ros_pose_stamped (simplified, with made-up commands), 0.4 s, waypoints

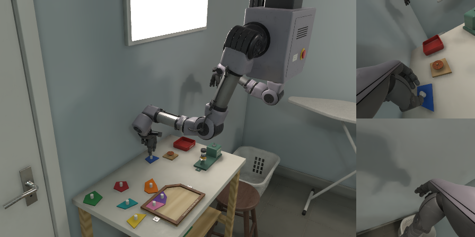R 480 -387 1079, 6 1 -100, 78 -62 4, 96, tips 15 -12 123, 26 105 124, 5 106 125, -16 106 122, -40 102 103. L 475 215 899, 1 0 -100, -46 89 0, 25, tips 15 -27 124, 22 -67 125, 5 -67 125, -11 -40 66, -27 -37 59. Base. Camera -421 1202 1671, 55 -73 -41, -80 -61 2
right_pose: {position: {x: 0.4799, y: -0.3871, z: 1.0790}, orientation: {x: 0.901, y: 0.433, z: 0.029, w: 0.010}}
right_gripper: {position: 0.0960}
right_thumb: {thumb_x: 0.0150, thumb_y: -0.0120, thumb_z: 0.1231}
right_index: {index_x: 0.0259, index_y: 0.1054, index_z: 0.1244}
right_middle: {middle_x: 0.0050, middle_y: 0.1063, middle_z: 0.1253}
right_ring: {ring_x: -0.0161, ring_y: 0.1062, ring_z: 0.1217}
right_little: {little_x: -0.0397, little_y: 0.1020, little_z: 0.1032}
left_pose: {position: {x: 0.4753, y: 0.2155, z: 0.8991}, orientation: {x: -0.234, y: 0.972, z: 0.000, w: 0.003}}
left_gripper: {position: 0.0246}
left_thumb: {thumb_x: 0.0150, thumb_y: -0.0270, thumb_z: 0.1241}
left_index: {index_x: 0.0222, index_y: -0.0667, index_z: 0.1251}
left_middle: {middle_x: 0.0050, middle_y: -0.0665, middle_z: 0.1254}
left_ring: {ring_x: -0.0113, ring_y: -0.0397, ring_z: 0.0657}
left_little: {little_x: -0.0270, little_y: -0.0371, little_z: 0.0592}
base: {forward: 0.0000, left: 0.0000, turn_left: 0.000}

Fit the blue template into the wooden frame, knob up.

right_pose: {position: {x: 0.4796, y: -0.3871, z: 1.0789}, orientation: {x: 0.901, y: 0.433, z: 0.028, w: 0.009}}
left_pose: {position: {x: 0.4754, y: 0.2164, z: 0.8929}, orientation: {x: -0.234, y: 0.972, z: 0.000, w: 0.001}}
left_gripper: {position: 0.0247}
left_thumb: {thumb_x: 0.0151, thumb_y: -0.0270, thumb_z: 0.1240}
left_index: {index_x: 0.0220, index_y: -0.0664, index_z: 0.1251}
left_middle: {middle_x: 0.0050, middle_y: -0.0666, middle_z: 0.1254}
left_ring: {ring_x: -0.0115, ring_y: -0.0397, ring_z: 0.0652}
left_little: {little_x: -0.0272, little_y: -0.0371, little_z: 0.0586}
base: {forward: 0.0000, left: 0.0001, turn_left: 0.000}
